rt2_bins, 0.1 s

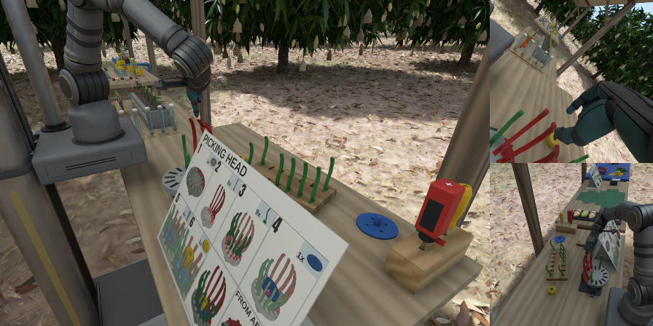R 312 -206 276, 11 28 -95, 39 87 30, 16, tips 13 20 105, 13 59 105, 6 36 61. Base. Camera 72 -899 479, 44 77 -46, 87 -49 0

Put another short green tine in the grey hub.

0 149 122 126 128 127 103 209 128 128 128 128 127 128 128 128 128 128 128 128
